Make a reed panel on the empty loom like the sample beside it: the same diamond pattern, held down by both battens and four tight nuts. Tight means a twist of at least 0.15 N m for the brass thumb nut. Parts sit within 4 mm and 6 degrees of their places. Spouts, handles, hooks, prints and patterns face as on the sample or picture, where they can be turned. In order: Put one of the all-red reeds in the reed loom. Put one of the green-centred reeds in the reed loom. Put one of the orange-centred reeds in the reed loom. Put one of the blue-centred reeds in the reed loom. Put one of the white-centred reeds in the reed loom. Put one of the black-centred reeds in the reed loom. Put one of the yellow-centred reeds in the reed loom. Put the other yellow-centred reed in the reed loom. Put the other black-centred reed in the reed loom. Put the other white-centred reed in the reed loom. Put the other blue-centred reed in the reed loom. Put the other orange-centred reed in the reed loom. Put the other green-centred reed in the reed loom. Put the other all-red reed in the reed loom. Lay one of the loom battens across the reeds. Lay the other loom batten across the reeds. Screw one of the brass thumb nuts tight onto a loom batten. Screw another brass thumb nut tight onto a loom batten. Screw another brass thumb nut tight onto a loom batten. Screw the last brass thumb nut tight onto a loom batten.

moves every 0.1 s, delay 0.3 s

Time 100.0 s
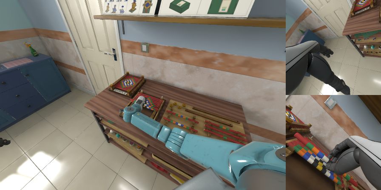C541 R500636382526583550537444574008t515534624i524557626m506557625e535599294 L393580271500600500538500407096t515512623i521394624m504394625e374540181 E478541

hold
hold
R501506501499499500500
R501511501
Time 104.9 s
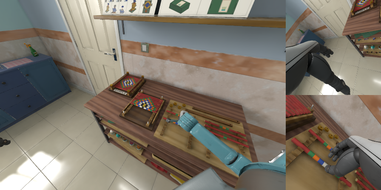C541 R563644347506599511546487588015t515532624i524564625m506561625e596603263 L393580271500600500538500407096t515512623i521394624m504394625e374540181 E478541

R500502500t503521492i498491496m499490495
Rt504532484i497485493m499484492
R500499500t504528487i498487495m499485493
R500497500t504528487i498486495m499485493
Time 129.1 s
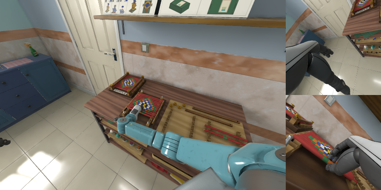C541 R493644370524583550543444571013t514532624i523558625m506561625e532600291 L393580271500600500538500407096t515512623i521394624m504394625e374540181 E478541

R500499500i501502501m500505502
R500493501i500498500m500506501e504499504
R501484500m500502500e508499506
R507471498498500501500m500499500e519503505
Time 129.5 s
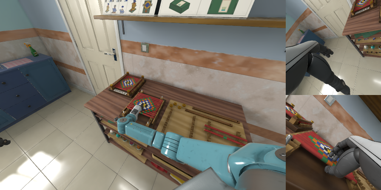C541 R494644370525583550543444571027t515526624i524571625m506566624e532600291 L393580271500600500538500407096t515512623i521394624m504394625e374540181 E478541

R517464494496500502500i500499500e530506504
R532471490493499503500
R545484486492499504500
R552495483492499504500e551514485
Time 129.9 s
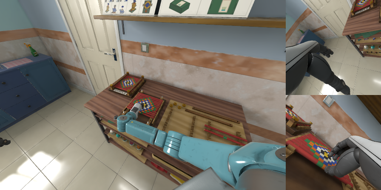C541 R496635369524584549543446572027t515526624i524568625m506569625e539601293 L393580271500600500538500407096t515512623i521394624m504394625e374540181 E478541

R553498483492500503500
R553500483493500503500
R553500483493500503500
R553501482493499502500
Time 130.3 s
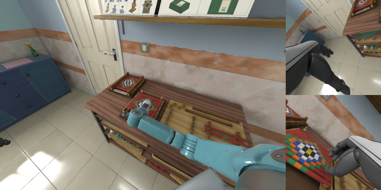C541 R514630363518590539545457578026t515526624i524568625m506568626e560606288 L393580271500600500538500407096t515512623i521394624m504394625e374540181 E478541

R553500482494500502500e551491482
R553501482494500502500e552487481
R553501483494500502500e551483480
R553501487495500502500e549478479
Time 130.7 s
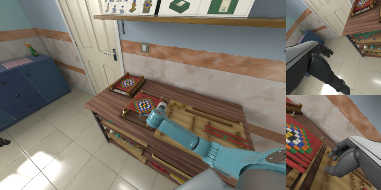C541 R536630355514594530545467583026t515526624i524568625m506568626e582605280 L393580271500600500538500407096t515512623i521394624m504394625e374540181 E478541

R554500491495500502500
R555500493495500502500
R555501493496500501500
R555501491497500501500
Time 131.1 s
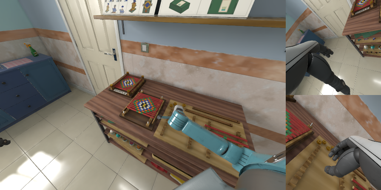C541 R558630349511597523546475585026t515526624i524568625m506568626e603596272 L393580271500600500538500407096t515512623i521394624m504394625e374540181 E478541

R554501487497500501500
R552500482497500501500
R550500477497500501500
R548500473
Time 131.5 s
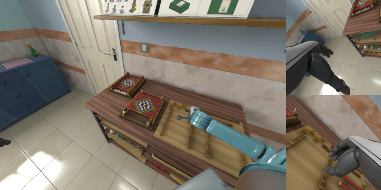C541 R581631346508598517546481587026t515526624i524568625m506568626e619581261 L393580271500600500538500407096t515512623i521394624m504394625e374540181 E478541

R547501470498500500500e502488447
R549501471e492499446
R551501475e485506452
R549508480e481513463
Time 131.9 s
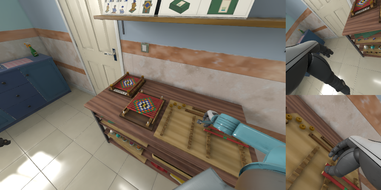C541 R601631336506599514546485588026t515526624i524568625m506568626e624572243 L393580271500600500538500407096t515512623i521394624m504394625e374540181 E478541

R544517484e480518474
R530522489e481522486
R513522495e486518495
R503515499e492511500
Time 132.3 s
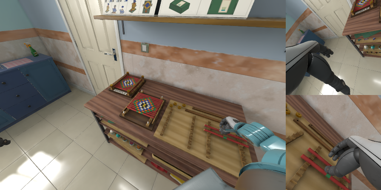C541 R622633326506599513546486588026t515526624i524568625m506568626e618576226 L393580271500600500538500407096t515512623i521394624m504394625e374541181 E478541

hold
hold
hold
R499509500499500500500t500504500i500496500m500495500
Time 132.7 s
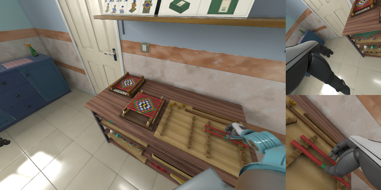C541 R627640324506599513546486588026t515526624i524568625m506568626e614581225 L393580271500600500538500407096t515512623i521394624m504394625e374540181 E478541

R499518500t500509500i500495500
R500519500t500504500i500495500m500494500
R500515500t500504500i500495500m500494500
R500509500t500504500i500495500m500495500
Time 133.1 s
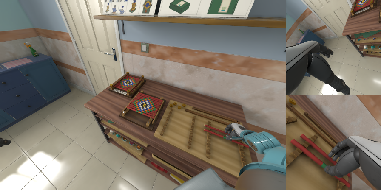C541 R627643324506599512546486588023t515528624i524566625m506566626e613583226 L393580271500600500538500407096t515512623i521394624m504394625e374540181 E478541

Rt501504499i500498499m500498499
Rt502517494i498492497m500492496
R500499500t504530486i497487494m499486492
R500497500t504532485i497484494m499484492
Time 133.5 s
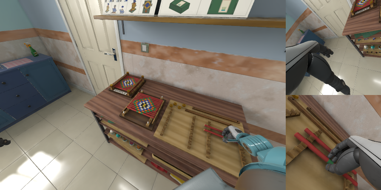C541 R627648324506599512546487588011t515533624i524560626m506560626e611585226 L393580271500600500538500407096t515512623i521394624m504394625e374540181 E478541

R500494500t504532484i497483493m499483491
R500488500t504533484
R499480501t504531484i498484493
R494467502t504529487i499486495m496485493
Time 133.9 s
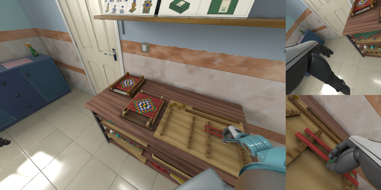C541 R627647324506599512546487588007t515537623i523559625m507559625e612584226 L393580271500600500538500407096t515512623i521394624m504394625e374540181 E478541

R487459504t503525489i499489496m495488494
R471467509t503522491i498491497m495489495e505498507
R457481514t502519493i498493497m497491496e499511515
R449492517501500499500t502517494e493521521
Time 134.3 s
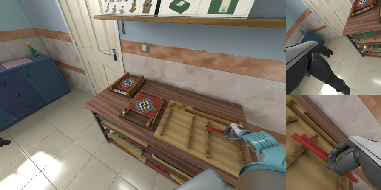C541 R626637325506599512546486588007t515536624i524558625m510559625e614580225 L393580271500600500538500407096t515512623i521394624m504394625e374540181 E478541

R447497518502500499500t502516494i499493497m500492496e489525525
R446500517502500499500e486526528
R446500517502500499500t502520492i499492497m499490495e484526530
R445500517502499499500t503523490i498489496m499488494
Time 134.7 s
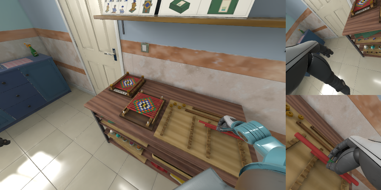C541 R608629330507599513546485588008t515536624i523559625m506559625e612587233 L393580271500600500538500407096t515512623i521394624m504394625e374540181 E478541

R446501517503499499500t503526489i498488496m499487494
R446500517503500499500t503527488i498487495
R446500517504500499500m499486494
R445500517504499498500t503526489
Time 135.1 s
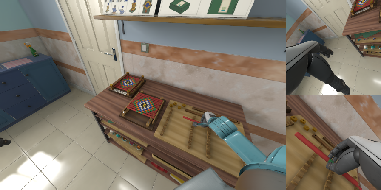C541 R585629337509598516545482587007t515536623i523559625m506559625e604598246 L393580271500600500538500407096t515512623i521394624m504394625e374540181 E478541

R446501516504499498500t503525490i498489496m499487494e463519529
R446501516505499498500t503523490i498490496m499488494e461516527
R446501516505499498500t502521492i498491497m499489495e459513524
R445501516505499498500t502519492i499492497m499490495e456510523
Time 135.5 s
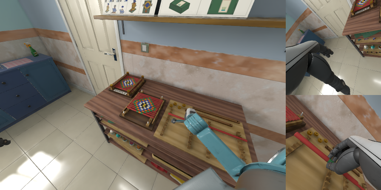C541 R563629344512597522544475586007t515536624i524558625m507559625e589608258 L393580271500600500538500407096t515512623i521394624m504394625e374540181 E478541

R446501516506500498500t502518494m499491496e456506521
R446501516507500497500t502517494e456503520
R445500516507499497500i499493498e461498525
R445501516507499497500m499492496e464495528
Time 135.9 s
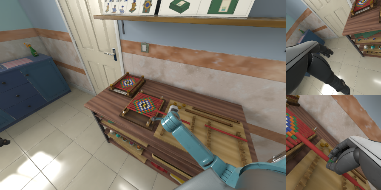C541 R540630351515595529543468584008t515536624i524559625m507559625e571612268 L393580271500600500538500407096t515512623i521394624m504394625e374540181 E478541

R447501516507499497500t501517494e461493524
R447501516508499496500e457491519
R447502515508499496500e454488516
R450510514507499497500e456485515
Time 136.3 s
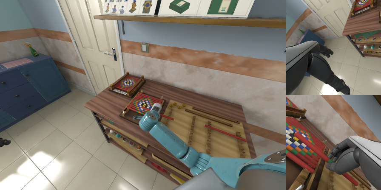C541 R517630358520590538541457580008t515536624i524559625m506559625e554611278 L393580271500600500538500407096t515512623i521394624m504394625e374540181 E478541

R457519512506499498500e464483518
R474523508e478486517
R490521503501500499500e491491512
R499514500e498496506
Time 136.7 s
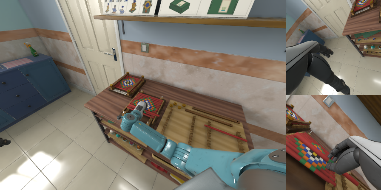C541 R496632365524584548538446576008t515535624i524559625m506559625e536605285 L393580271500600500538500407096t515512623i521394624m504394625e374540181 E478541

Re500499502
hold
R500500500
hold
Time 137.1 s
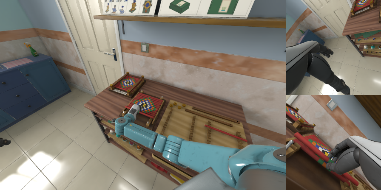C541 R491639366526583550537444574008t515535624i524559625m506559625e534602288 L393580271500600500538500407096t515512623i521394624m504394625e374540181 E478541

R500503500500500501500
R500507500500500502500
R500510500
R500511500
R500508500501500500500e501500502
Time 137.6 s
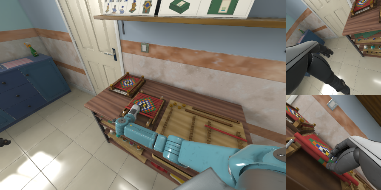C541 R491640366525583550537445574008t515535624i524559625m506559625e534603288 L393580271500600500538500407096t515512623i521394624m504394625e374540181 E478541

R500504500e502500503
Re502500502
hold
hold
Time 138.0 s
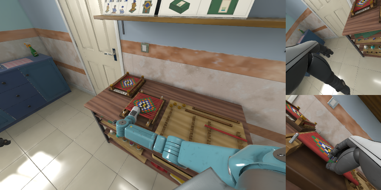C541 R491643366524583550538444574008t515535624i524559625m506559625e533602288 L393580271500600500538500407096t515512623i521394624m504394625e374540181 E478541

Rt501509497i499496499m500496498
Rt500501500i500499500m500499500
Rt500499500i500501500m500501500
Rt500499500i500502500m500502500
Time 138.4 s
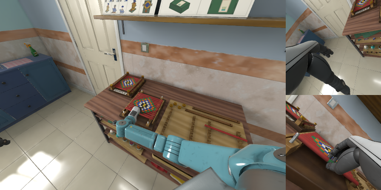C541 R491643366524583551538444574008t515535624i524559625m506559625e533602288 L393580271500600500538500407096t515512623i521394624m504394625e374540181 E478541

Rt500499500i500503500m500502500
Rt500498500i500503500m500503500
Rt500493500i500508500m500508500
Ri500510500m500509500
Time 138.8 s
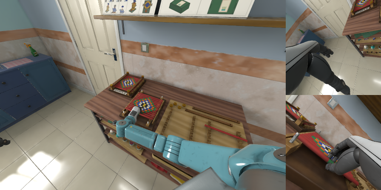C541 R491643366524583550538444574012t515533624i524560625m506560625e534602288 L393580271500600500538500407096t515512623i521394624m504394625e374540181 E478541

Ri500507501m500509501
Ri500501501m500504501
R500494500i500498500m500499500
R500486500
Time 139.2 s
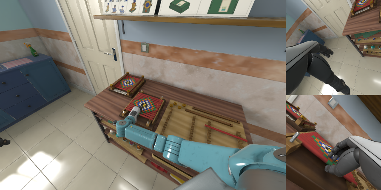C541 R491644366524583550538444574027t515527624i524569625m506569625e533602288 L393580271500600500538500407096t515512623i521394624m504394625e374540181 E478541

R505476499498500501500m500498500
R515466497496500502500
R529468494494500503500
R544481491493500503500
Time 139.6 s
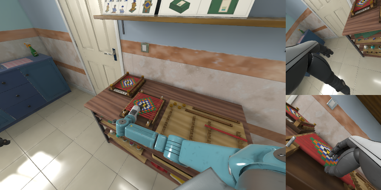C541 R492638366523584550538445575026t515526624i524567625m506568625e536603289 L393580271500600500538500407096t515512623i521394624m504394625e374540181 E478541

R552493489492500503500e550509493
R555498488492501503500e552506491
R555500487493501504500e550503488
R555501487493501503500e550500485
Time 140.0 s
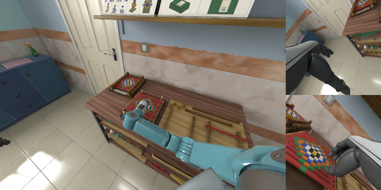C541 R508630362519589541540455580026t515526624i524567625m506568625e553607287 L393580271500600500538500407096t515512623i521394624m504394625e374540181 E478541

R554500488493500503500e549496485
R554500488494501503500e549493484
R555501487494501502500
R555501487494501502500
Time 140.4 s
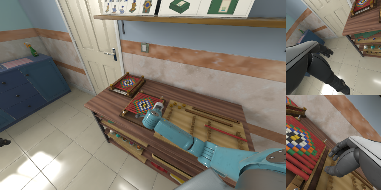C541 R531630357515594531543466584026t515526624i524567625m506568625e574607282 L393580271500600500538500407096t515512623i521394624m504394625e374540181 E478541

R555501488495500502500
R555501488495500502500
R555501487495501502500e547471478
R555501487496501502500e545466477
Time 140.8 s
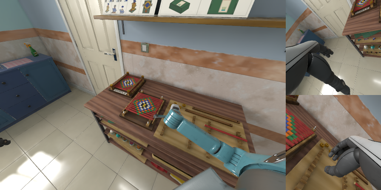C541 R554630351511597524544474586026t515526624i524567625m506568625e595601274 L393580271500600500538500407096t515512623i521394624m504394625e374540181 E478541

R554501487497501501500
R554500487497500501500
R554500487497500501500
R555501487497500501500
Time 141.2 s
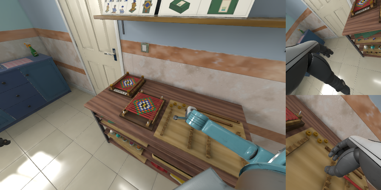C541 R577631346509598518545480587026t515526624i524567625m506568625e614588264 L393580271500600500538500407096t515512623i521394624m504394625e374540181 E478541

R555501487497501501500
R556501487
R556501486499501500500
R555501486499500500500e500491469
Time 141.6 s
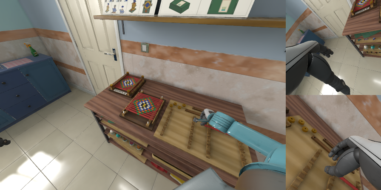C541 R599631341506599513545485588026t515526624i524567625m506568625e623575250 L393580271500600500538500407096t515512623i521394624m504394625e374540181 E478541

R552505487e493504473
R548514488e489513479
R536520491e489515488
R519522495e491514496
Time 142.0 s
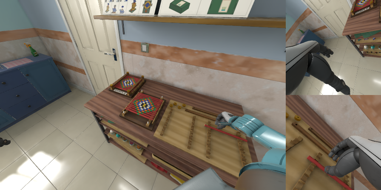C541 R622632335505599512546487588026t515526624i524567625m506568625e623572238 L393580271500600500538500407096t515512623i521394624m504394625e374540181 E478541

R506518498
hold
hold
hold
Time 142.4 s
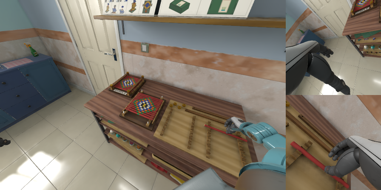C541 R632640333506599512546487588026t515526624i524567625m506568625e620577235 L393580271500600500538500407096t515512623i521394624m504394625e374540181 E478541

R499509500t500505500i500495500m500495500
R499518500500501499500i500491500
R500519500i500496500m500495500
R500514500500500500500t500504500i500495500m500495500
